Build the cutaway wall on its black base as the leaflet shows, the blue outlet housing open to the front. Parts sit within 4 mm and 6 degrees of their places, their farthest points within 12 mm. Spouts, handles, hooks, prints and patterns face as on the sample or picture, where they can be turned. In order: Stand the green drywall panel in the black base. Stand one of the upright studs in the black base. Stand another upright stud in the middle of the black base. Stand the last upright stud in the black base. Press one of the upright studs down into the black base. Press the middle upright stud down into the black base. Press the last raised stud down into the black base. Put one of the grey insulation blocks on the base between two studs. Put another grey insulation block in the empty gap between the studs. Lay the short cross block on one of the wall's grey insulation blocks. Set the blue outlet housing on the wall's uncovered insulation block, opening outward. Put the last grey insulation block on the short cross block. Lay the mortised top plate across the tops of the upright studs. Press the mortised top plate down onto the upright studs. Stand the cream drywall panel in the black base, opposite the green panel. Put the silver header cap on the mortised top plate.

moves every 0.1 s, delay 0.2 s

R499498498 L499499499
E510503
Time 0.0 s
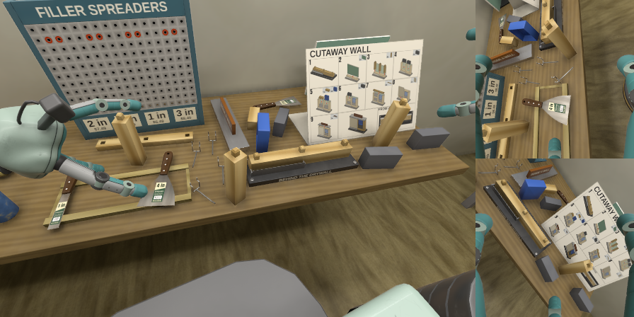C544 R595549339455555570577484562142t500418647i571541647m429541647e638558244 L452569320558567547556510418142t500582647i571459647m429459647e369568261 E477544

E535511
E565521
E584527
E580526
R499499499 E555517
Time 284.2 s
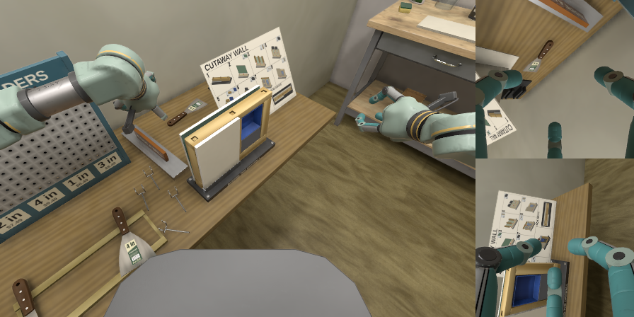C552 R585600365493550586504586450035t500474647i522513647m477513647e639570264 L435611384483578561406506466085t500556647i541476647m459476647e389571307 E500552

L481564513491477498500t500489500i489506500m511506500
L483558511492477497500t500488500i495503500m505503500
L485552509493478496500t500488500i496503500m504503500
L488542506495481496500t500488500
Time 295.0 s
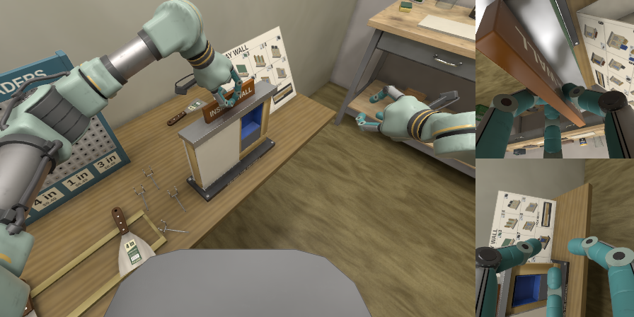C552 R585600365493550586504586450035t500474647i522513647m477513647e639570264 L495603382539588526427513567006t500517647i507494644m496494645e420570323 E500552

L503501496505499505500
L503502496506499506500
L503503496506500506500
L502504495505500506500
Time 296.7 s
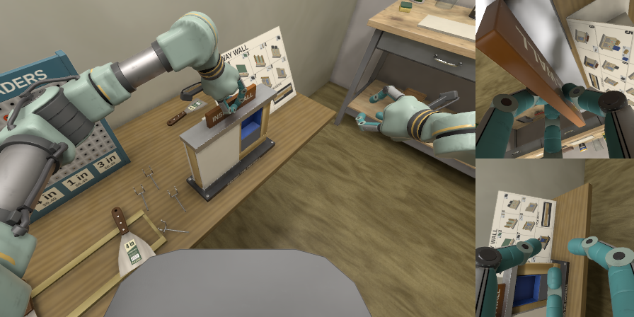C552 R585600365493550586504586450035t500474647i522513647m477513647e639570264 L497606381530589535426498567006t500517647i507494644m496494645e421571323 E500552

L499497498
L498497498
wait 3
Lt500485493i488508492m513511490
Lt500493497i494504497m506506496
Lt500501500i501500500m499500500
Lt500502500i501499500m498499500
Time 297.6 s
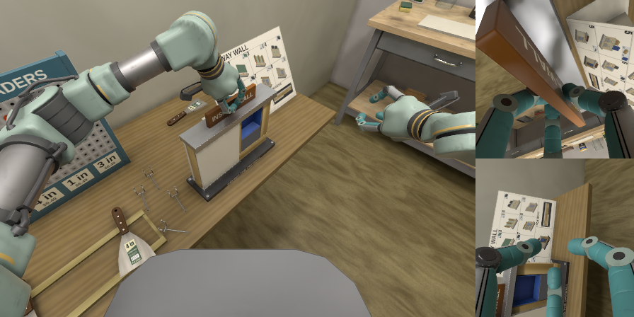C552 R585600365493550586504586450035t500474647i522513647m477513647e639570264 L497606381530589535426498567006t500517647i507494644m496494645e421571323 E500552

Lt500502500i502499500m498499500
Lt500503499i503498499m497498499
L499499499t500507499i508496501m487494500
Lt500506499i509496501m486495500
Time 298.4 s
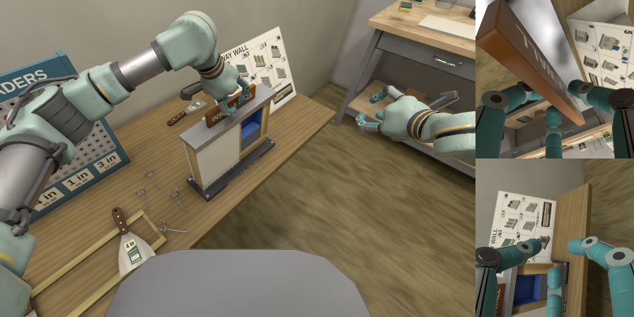C552 R585600365493550586504586450035t500474647i522513647m477513647e639570264 L497606381530589535426498567029t500526647i517489646m482488646e421571324 E500552

L499476498t500501500i502499500m498500500
L499462496t500508500i508495500m492496500
L500454493t500512500i510494500m490494500
L501446488
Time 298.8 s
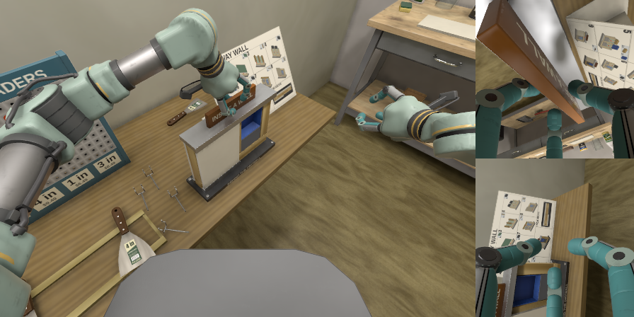C552 R585600365493550586504586450035t500474647i522513647m477513647e639570264 L497604381530589535426498567036t500526647i523487647m478487647e421569324 E500552

L501440483
L502438480m497499500
L502439479
L502446481
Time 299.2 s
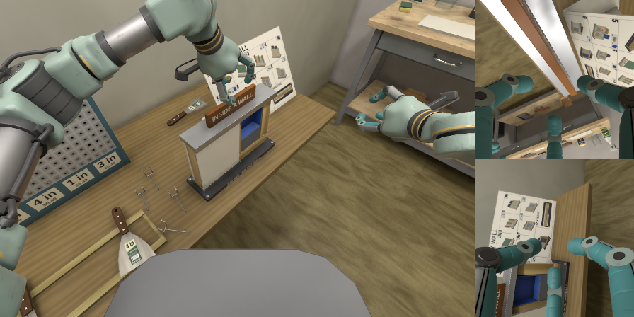C552 R585600365493550586504586450035t500474647i522513647m477513647e639570264 L497589379530589535426498567058t500538647i532482647m468481647e421558325 E500552

L501454484
L500468488
hold
L499492496
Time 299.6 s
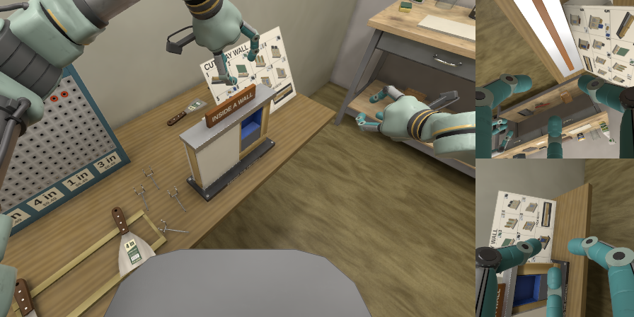C552 R585600365493550586504586450035t500474647i522513647m477513647e639570264 L498572373530589535426498567060t500538647i533481647m467481647e421545324 E500552

hold
hold
hold
hold
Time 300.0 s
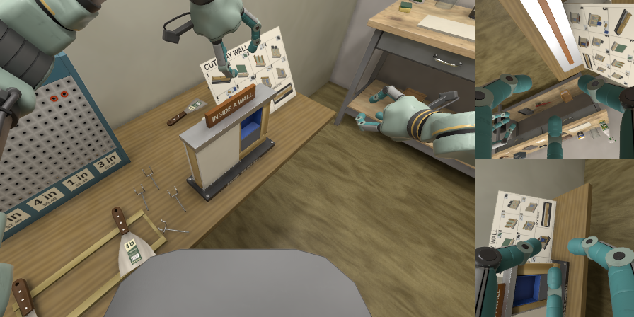C552 R585600365493550586504586450035t500474647i522513647m477513647e639570264 L498567372530589535426498567060t500538647i533481647m467481647e421541324 E500552

hold
hold
hold
hold
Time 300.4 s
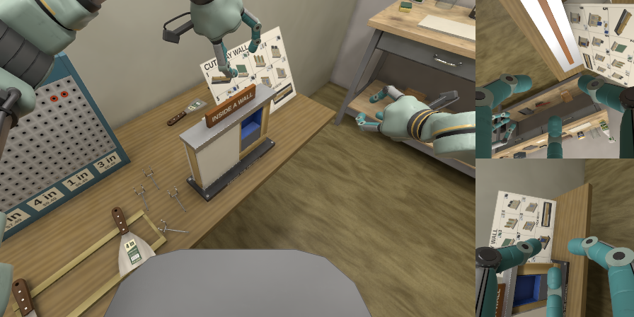C552 R585600365493550586504586450035t500474647i522513647m477513647e639570264 L498567372530589535426498567060t500538647i533481647m467481647e421541324 E500552

hold
hold
hold
hold
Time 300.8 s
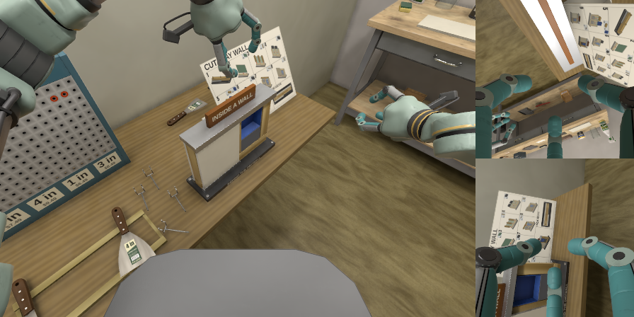C552 R585600365493550586504586450035t500474647i522513647m477513647e639570264 L498567372530589535426498567060t500538647i533481647m467481647e421541324 E500552

done
